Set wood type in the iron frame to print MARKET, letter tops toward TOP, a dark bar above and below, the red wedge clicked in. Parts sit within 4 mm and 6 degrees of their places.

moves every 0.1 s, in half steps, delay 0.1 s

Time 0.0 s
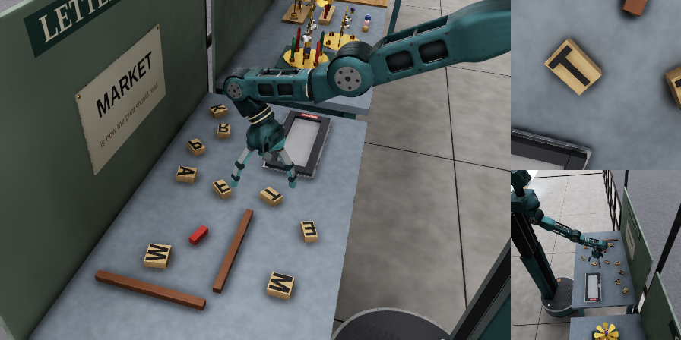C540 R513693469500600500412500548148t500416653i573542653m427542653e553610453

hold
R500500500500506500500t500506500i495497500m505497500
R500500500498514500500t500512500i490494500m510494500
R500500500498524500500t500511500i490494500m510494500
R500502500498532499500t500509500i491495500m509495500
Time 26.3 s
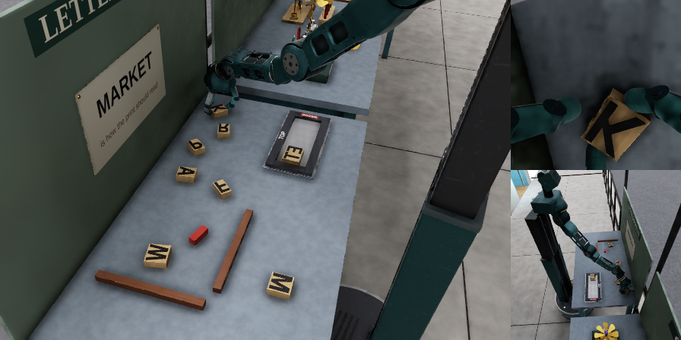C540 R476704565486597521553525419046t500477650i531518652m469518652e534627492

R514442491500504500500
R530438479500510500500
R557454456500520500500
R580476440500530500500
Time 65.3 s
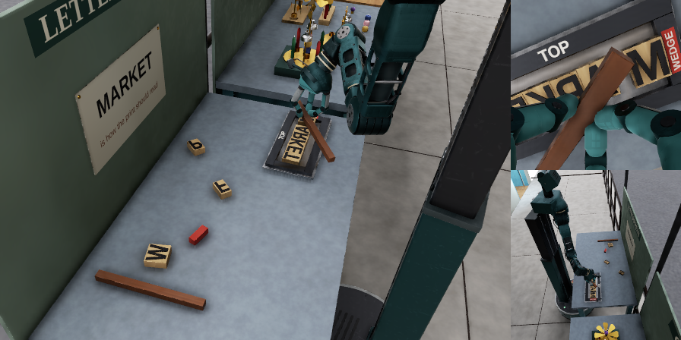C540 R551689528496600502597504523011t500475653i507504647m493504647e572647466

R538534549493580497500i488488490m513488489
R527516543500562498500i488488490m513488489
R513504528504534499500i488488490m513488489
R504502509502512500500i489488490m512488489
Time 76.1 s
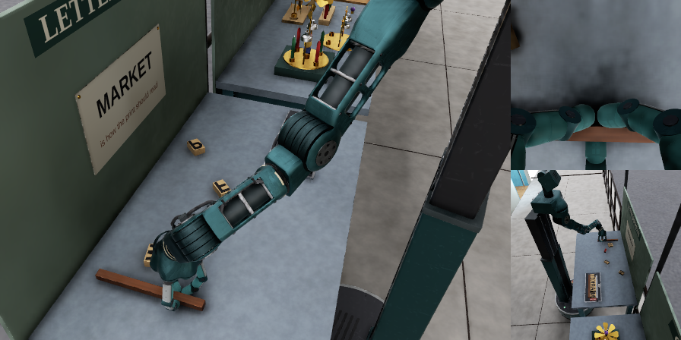C540 R469706386500600499569500428013t500490648i509505648m479512653e530628414

R511424530500518500500
R520426559500538500500t500509495i485491490m528484483
R532452595498560500500t500511494i483490488m530482481
R537480623498578500500t500513492i480489485m533481477
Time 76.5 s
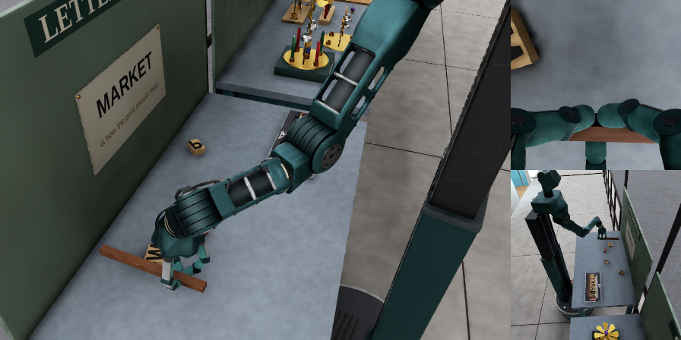C540 R472692394499600499555500417012t500491648i509505648m479512653e535634422

R526500636496588507500
R505502636492590516500
R482498636488586527500
R463488632485580534500
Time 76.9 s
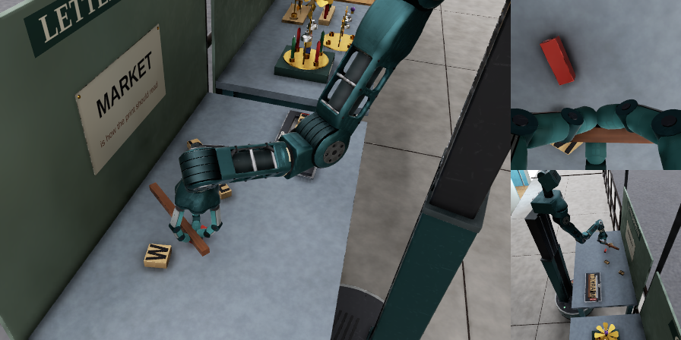C540 R475691421489599496497495400011t500492647i508505647m479512653e540641436

R454474630486574538500
R455462625488568538500
R459452623488564536500
R461448622490562535500
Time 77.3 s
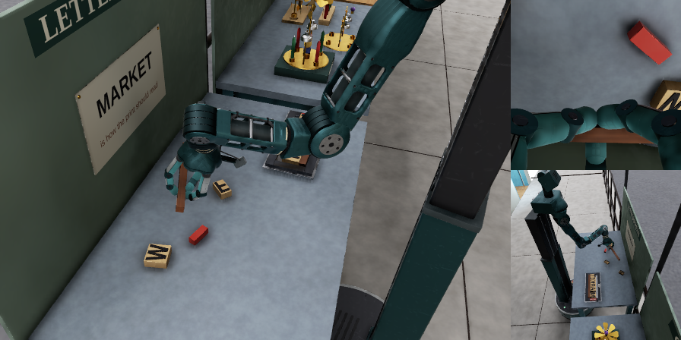C540 R465684448461592498451478415011t500492647i508505647m479512653e542642446

R469446622490562537500
R480444624488564538500
R492442623486564538500
R500440625483568541500
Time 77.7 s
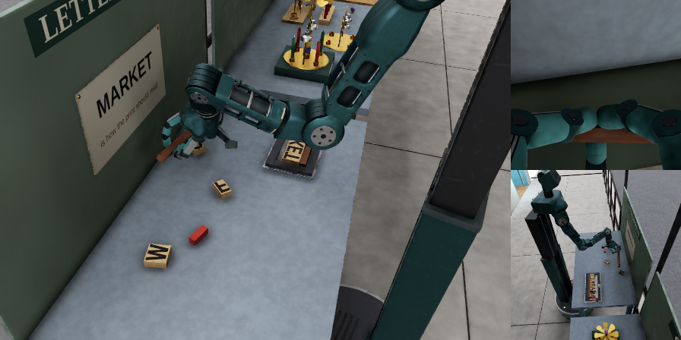C540 R458673474441580512428455447011t500492647i508505647m479512653e542642453

R507442619476572545500
R509448611468574547500
R510458594461576544500
R510468580452576542500
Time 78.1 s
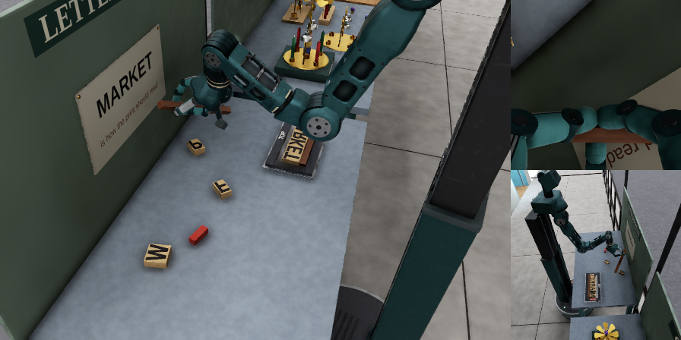C540 R459661498430564532432427496011t500493647i508505647m479512653e543642461

R513482565445574537500
R516494558439572531500
R523506556435572521500
R531514563435572513500
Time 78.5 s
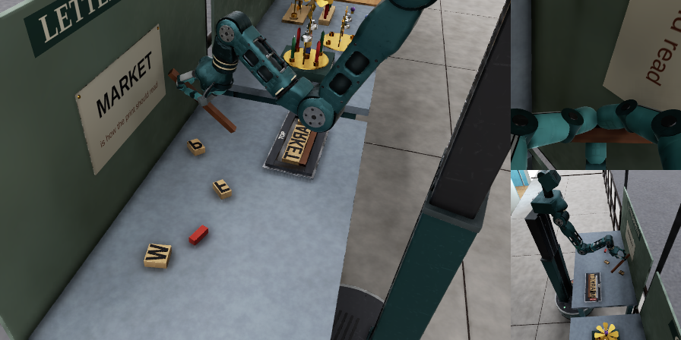C540 R462658512435563543465425556011t500493647i508505647m479512653e542641469

R548526575437574504500
R563532586440574498500
R582542586448570489500
R593550581458564485500t500505497i488493492m527484484
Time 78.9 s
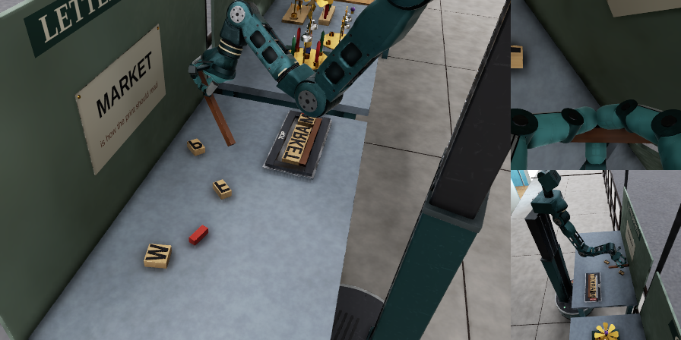C540 R473664528457581541507458590011t500493646i508505647m479512653e543637480

R603558570464556480500t500503498i490494493m525485486
R607562561466552477500
R611562552465550475500t500506496i487492491m528484483
R613562545463548474500t500509494i484491488m531482480
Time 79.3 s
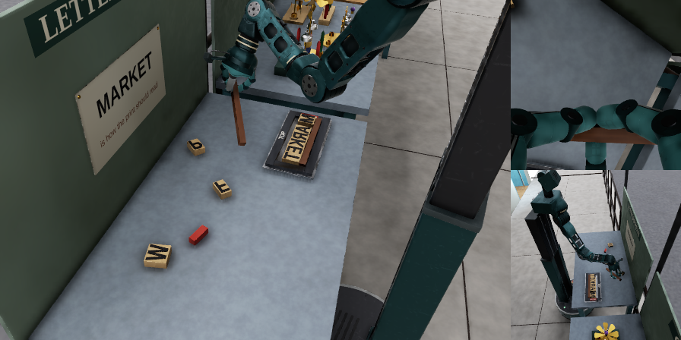C540 R495677542485594529539479590011t500492647i508505647m479512653e547635489

R614564529458542471500t500511493i482489486m534481477
R608564516457538473500
R575550523469536483500
R539532534488532491500
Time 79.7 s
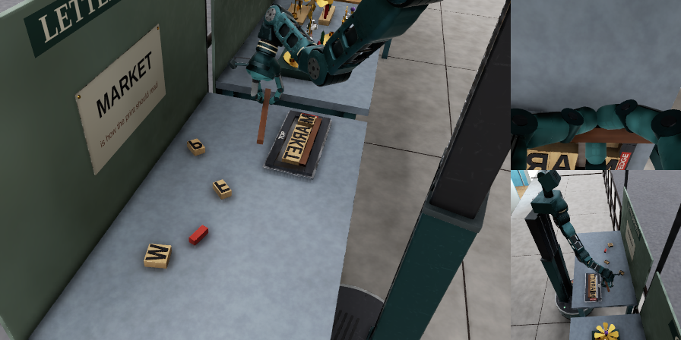C540 R519690547508600501562494578010t500493646i508505647m479512653e551628501

R515514527497520497500
hold
R498500500t500508495i484491488m531482480
R498500499502500500500t500503498i490494493m525485485
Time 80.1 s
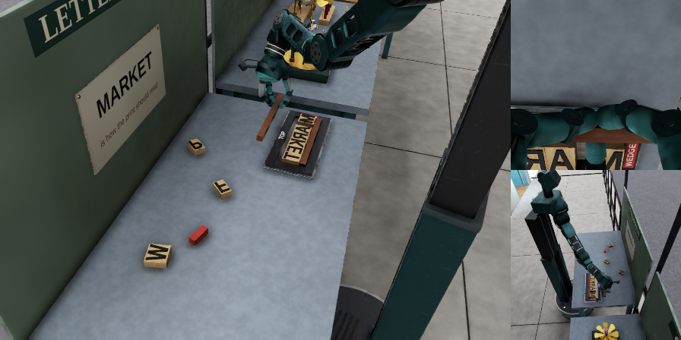C540 R522693552510599497571495570010t500493646i508505647m479512653e552625504

hold
hold
B499500500
B490500500
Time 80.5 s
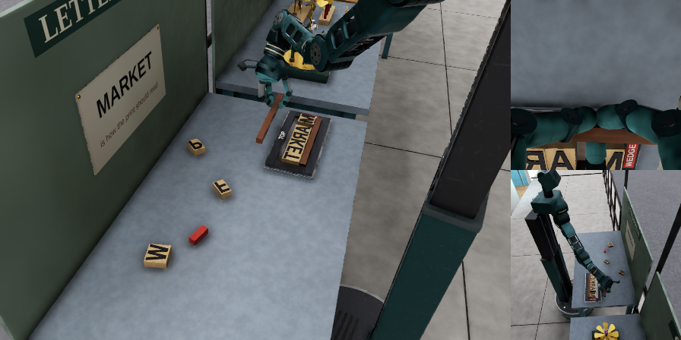C540 R522693552510599498571494570011t500492647i508505647m479512653e552626504

B476500500
B463500500
B461500500
B469500500
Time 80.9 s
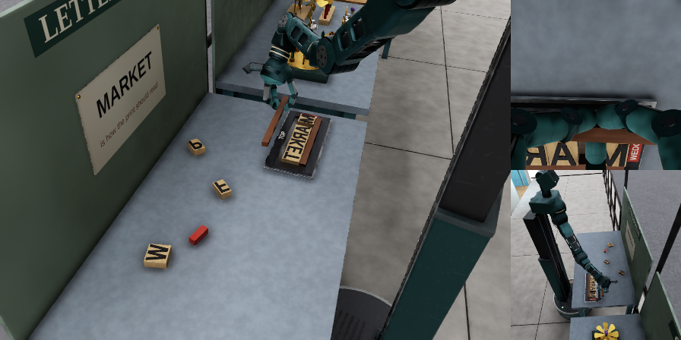C540 R530694547511599498571494570011t500492647i508505647m479512653e562626498

R502498500
hold
R483508508498500499500
hold
